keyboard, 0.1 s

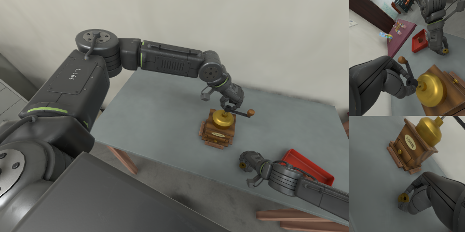R 286 609 186, 0 100 0, -12 0 99, 10, tips 13 22 104, 13 53 105, 6 37 56, -8 34 51, -17 33 46. L 207 426 347, 10 98 15, -95 5 30, 10, tips 14 -22 104, 13 -53 106, 6 -37 53, -8 -36 47, -18 -35 43. Base. Camera 626, 0 81 58, 100 0 0

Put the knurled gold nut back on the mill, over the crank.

R> r7 x10 L> f3 l1 x10
